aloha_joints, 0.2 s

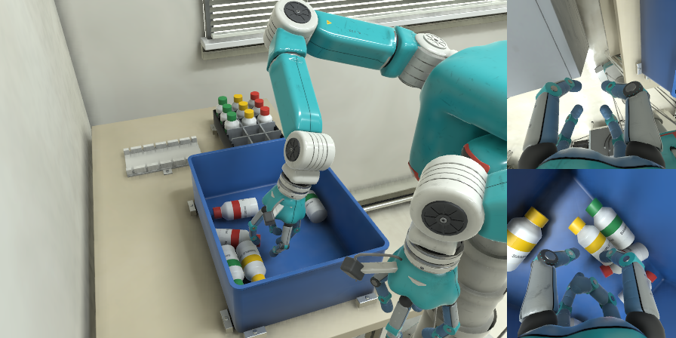R joints 103 51 -105 108 -101 62 5, 507 -186 82, 33 -8 -94, -24 -97 0, 1, tips 0 -31 123, 25 0 123, 0 -17 79, -25 0 123. L joints 116 45 -101 89 -61 77 -15, 482 123 200, -1 1 -100, 27 -96 -1, 43, tips 0 28 123, 28 0 123, 0 -28 123, -28 0 123. Torso joints 389. Base. Camera 818 296 693, -40 -69 -60, -86 50 -1
[2.016, 0.782, -1.754, 1.559, -1.061, 1.338, -0.255, 0.34, 0.000, 0.028, 0.123, 0.028, 0.000, 0.123, 0.000, -0.028, 0.123, -0.028, 0.000, 0.123, 1.795, 0.893, -1.836, 1.878, -1.767, 1.081, 0.089, 0.01, 0.000, -0.031, 0.123, 0.025, 0.000, 0.123, 0.000, -0.017, 0.079, -0.025, 0.000, 0.123, 0.389, 0.000, 0.000, 0.000]

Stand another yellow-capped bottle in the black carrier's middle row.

[2.016, 0.782, -1.755, 1.558, -1.061, 1.338, -0.255, 0.34, 0.000, 0.028, 0.123, 0.028, 0.000, 0.123, 0.000, -0.028, 0.123, -0.028, 0.000, 0.123, 1.791, 0.878, -1.834, 1.861, -1.765, 1.080, 0.085, 0.01, 0.000, -0.031, 0.123, 0.025, 0.000, 0.123, 0.000, -0.017, 0.079, -0.025, 0.000, 0.124, 0.389, 0.000, 0.000, 0.000]
